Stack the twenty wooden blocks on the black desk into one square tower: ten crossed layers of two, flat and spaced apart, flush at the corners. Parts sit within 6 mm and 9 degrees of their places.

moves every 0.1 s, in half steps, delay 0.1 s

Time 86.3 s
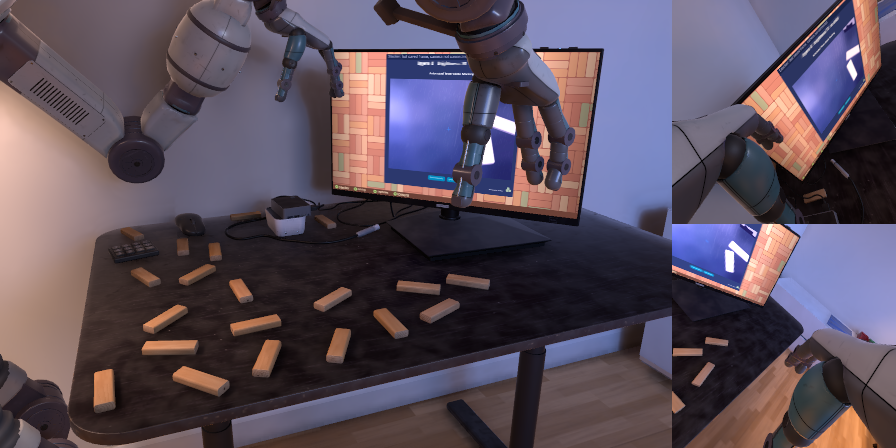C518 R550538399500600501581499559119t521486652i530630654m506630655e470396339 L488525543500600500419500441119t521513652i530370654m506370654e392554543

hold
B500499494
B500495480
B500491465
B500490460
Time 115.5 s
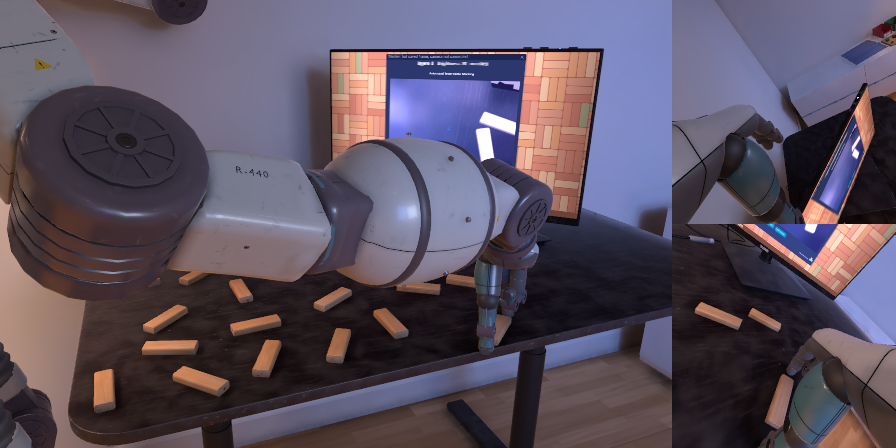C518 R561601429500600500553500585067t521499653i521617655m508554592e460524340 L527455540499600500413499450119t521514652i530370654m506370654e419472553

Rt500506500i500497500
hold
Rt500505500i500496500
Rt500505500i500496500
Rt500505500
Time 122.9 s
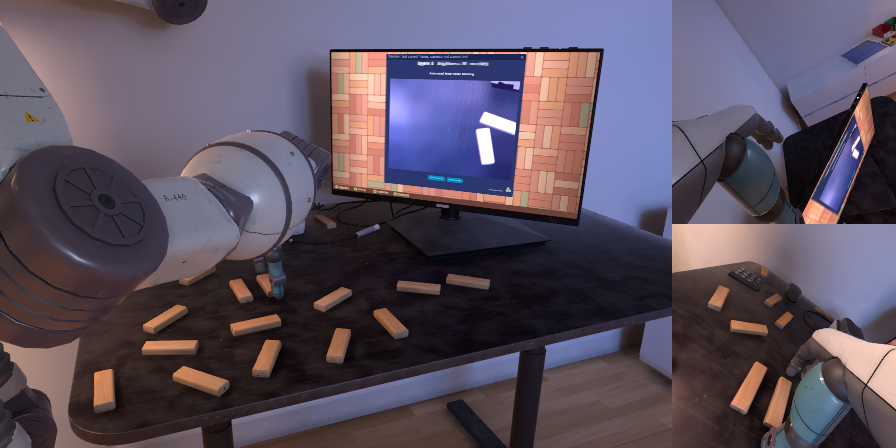C518 R471597472500600501462499592065t522502653i521618655m509556585e451533341 L527455540499600500413499450119t521514652i530370654m506370654e419472553

R525464456497514501500i500499500m499499506
R542472428499522502500m499499505
R556480406500530500500m500499503
R564490391500536500500
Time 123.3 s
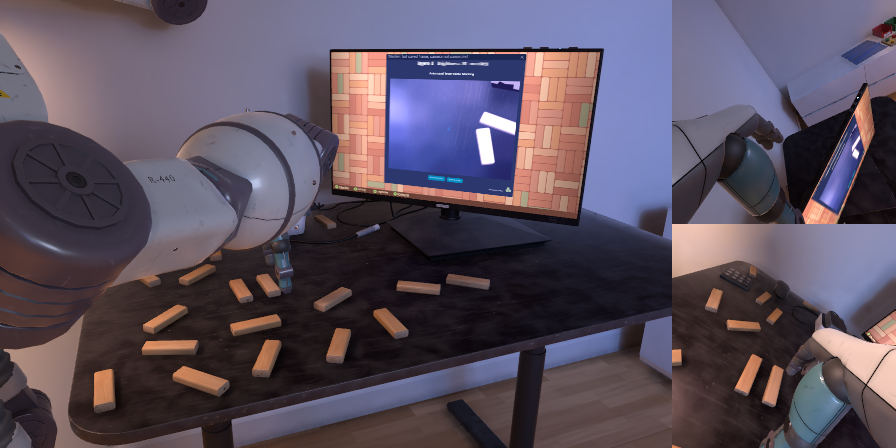C518 R479591458500600500477500597067t521499653i521617655m508555592e449526328 L527455540499600499413499450119t521514652i530370654m506370654e419472553

R564494389500536500500m500500501
R564502389498536499500
R565510392498536499500
R560518401500532500500
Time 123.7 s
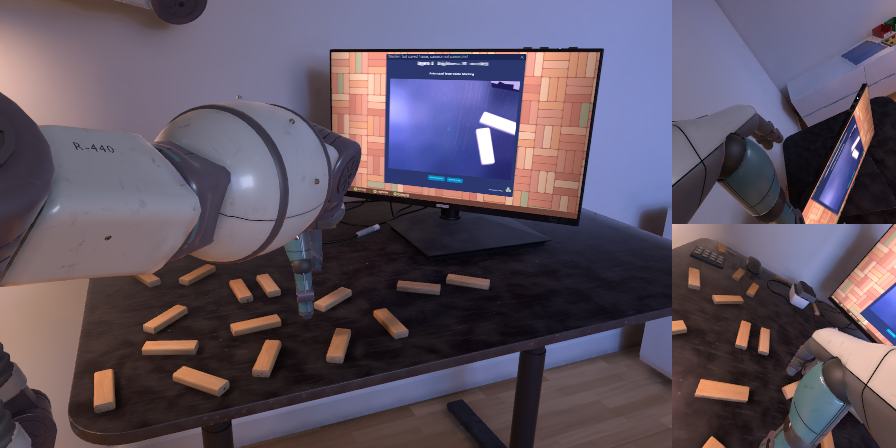C518 R495591431500600500507500600067t521499653i521617655m508554593e445514309 L527455540500600499413499450119t521514652i530370654m506370654e419472553

R550524416500526500500
R534526442498518499500
R518524468498510499500
R508514490
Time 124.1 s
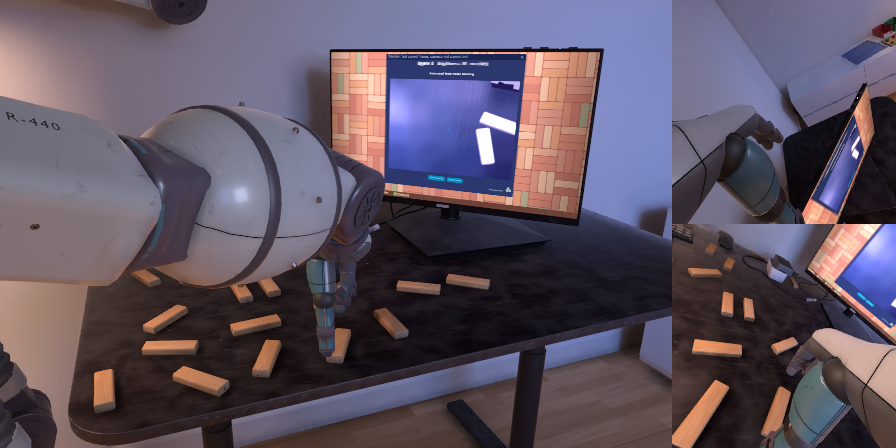C518 R501596421499600500518501598067t522499653i521617655m508555593e442509303 L527455539499600500413499450119t521514652i530370654m506370654e419472553

R503506499
hold
hold
R501506498501502498500t500501500i500499500
R504514495501504498500t500505500i500495500
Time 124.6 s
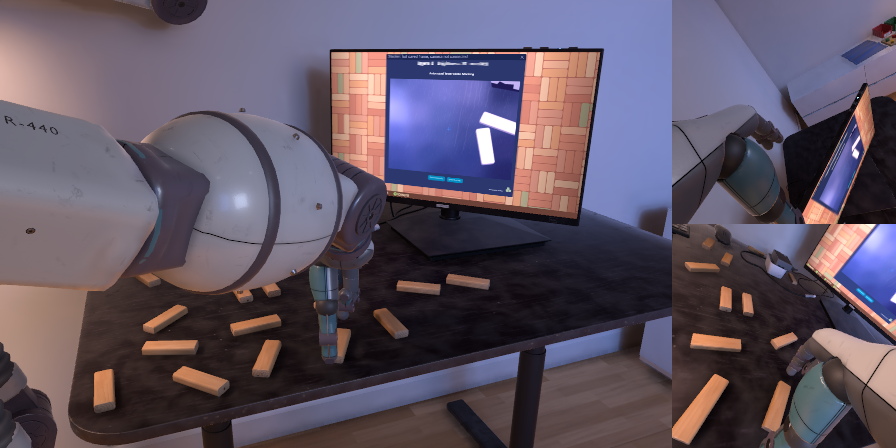C518 R501597420500600499518501598067t522499653i521617655m508555593e441509303 L527455540499600500413499450119t521514652i530370654m506370654e419472553

R503518497
R503516499t500504500i500496500
R502512501t500504500i500495500
R501508498t499504500
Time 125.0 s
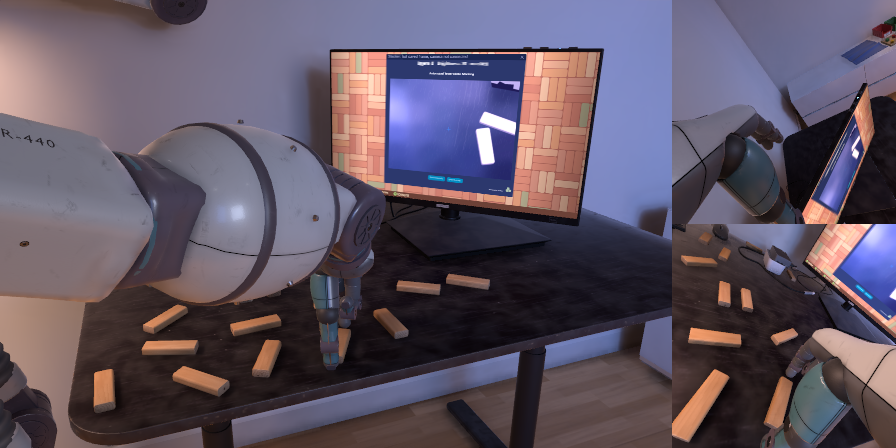C518 R502600420500600499520500598059t522504653i521612655m508555593e441511304 L527455540499600500413499450119t521514652i530370654m506370654e419472553

Rt500504500i500495500
Rt500504500i500495500
R500500500t500504500i500495500
Rt500504500i500495500
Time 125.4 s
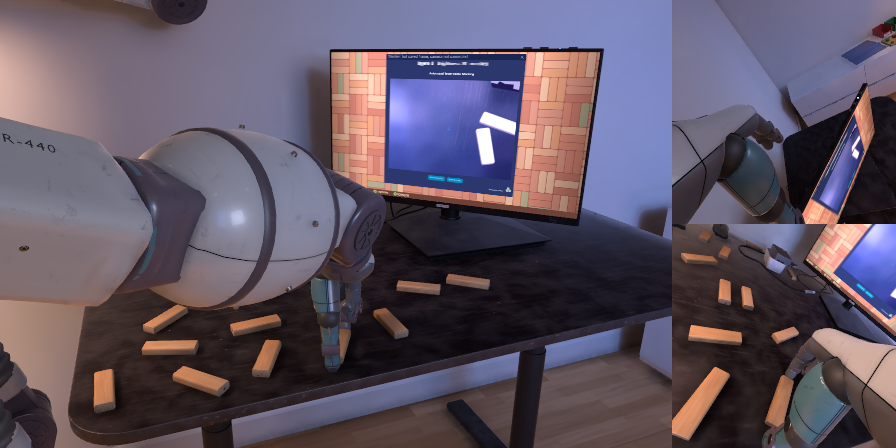C518 R502601420500600500520500598052t522508653i521606655m508555593e440511304 L527455540499600500413499450119t521514652i530370654m506370654e419472553

Rt500504500i500495500
Rt500504500i500495500
R500500500t500502500i501497500
Rt500505500i501494500m500500497
R500498500t500509500i501491500m500499496
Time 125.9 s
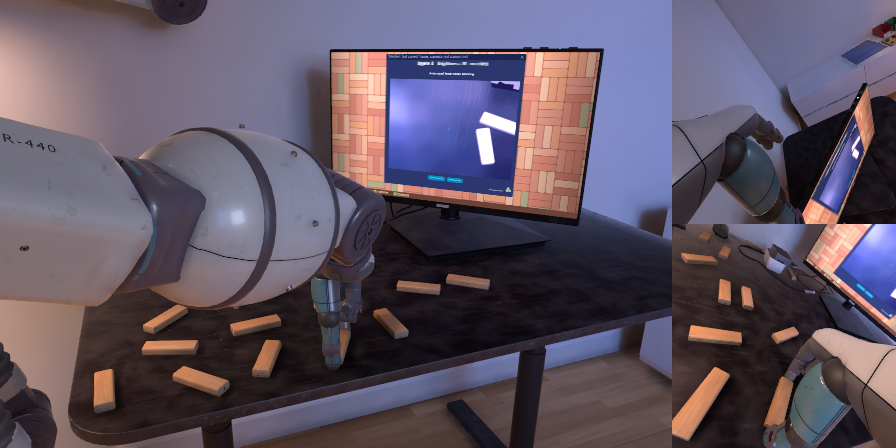C518 R502600420500600500520500598048t521511653i521603655m508555592e440511304 L527455540499600500413499450119t521514652i530370654m506370654e419472553

R500488500
R499476504500502500500t501511500i501490500m500500496
R488466515500510500500m501500496e493500495
R474464531500518500500m501500496e483514500
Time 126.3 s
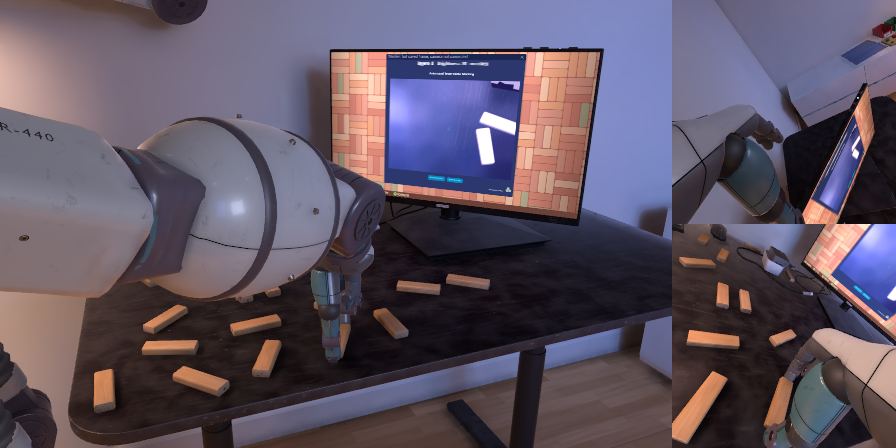C518 R501596421500600500523500597046t522512654i521602655m508554587e440510303 L527455540499600500413499450119t521514652i530370654m506370654e419472553

R457468554500532500500m500500496e467542514
R446472572500544500500e448576532
R436482581501550498500m500500496e427606552
R435486585499552497500e415622575
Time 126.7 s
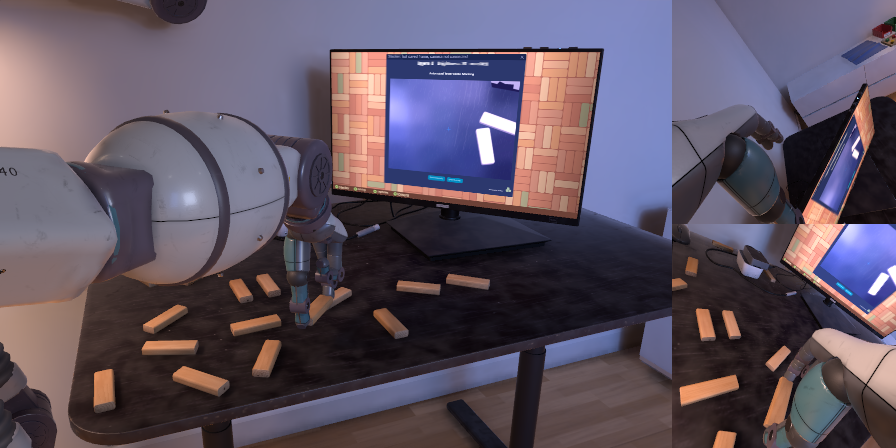C518 R488590436499600500553501585046t522512654i522602655m509554582e430524308 L527456540499600499413499450119t521514652i530370654m506370654e419472553

R436490587499552497500m500501497
R438492586499554497500
R435502583499552497500
R439506580499550497500
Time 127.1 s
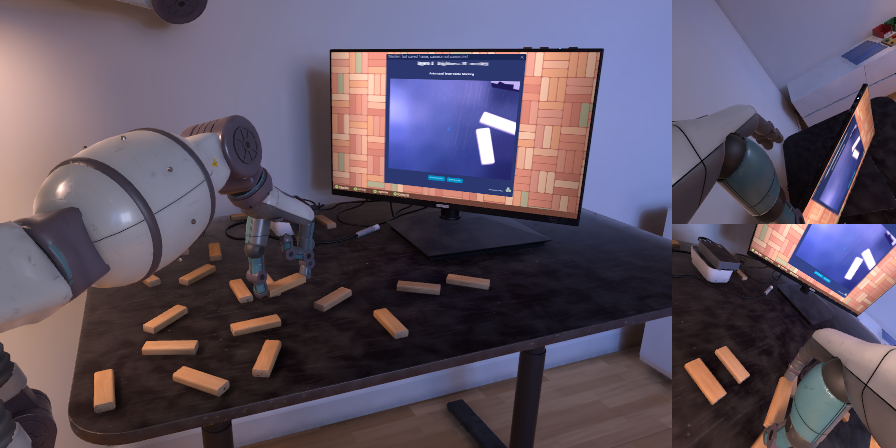C518 R475589454499600500581501558047t522512654i522602655m509555579e410548330 L527455540499600499413499450119t521514652i530370654m506370654e419472553

R448512571499542497500
R458518555499534497500
R472522535499522497500
R485520518498510499500
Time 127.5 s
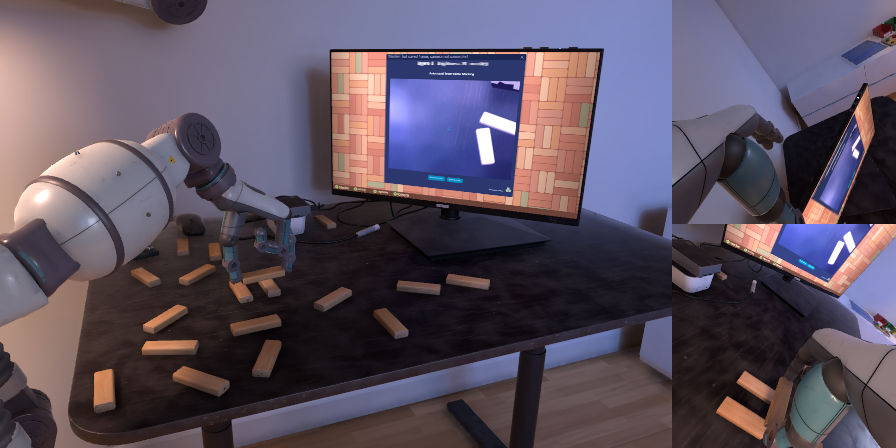C518 R468592464500600500592500540047t522512654i522602655m509555579e395559349 L527455540499600499413499450119t521514652i530370654m506370654e419472553

R495512507
R499504504498500499500
hold
hold
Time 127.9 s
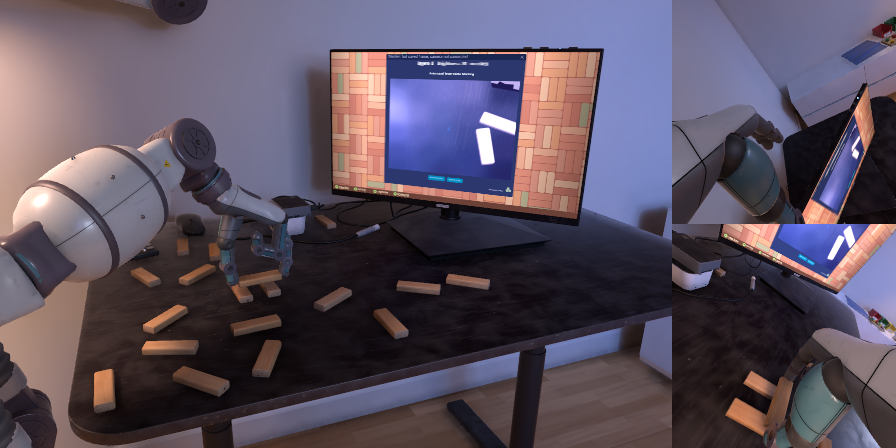C518 R467594464500600499592500539047t522512654i522602655m509555579e394560351 L527455540499600500413499450119t521514652i530370654m506370654e419472553

R498502499
R500504496
R500508494
R500510494
